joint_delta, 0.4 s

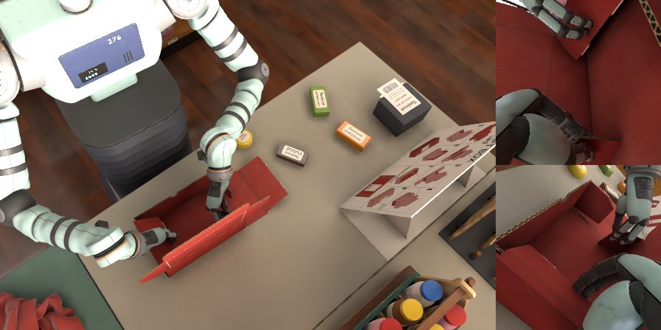R joints 37 29 -26 94 97 -103 -15, 461 -117 52, -1 -9 -100, 5 100 -9, 60, tips 13 0 104, 17 72 105, 3 75 105. L joints 30 29 -40 111 39 -74 17, 480 75 47, 37 15 -92, -57 82 -9, 0, tips 11 -34 104, 18 -42 105, 5 -43 104. Torso joints 254. Base. Camera 830 -91 1123, -36 25 -90, 55 83 1

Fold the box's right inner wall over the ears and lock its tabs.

R497483498469490514457494t499509500i500502500m500502499 L501500499493503504497500t507463476i496528482m499511494 B500500500
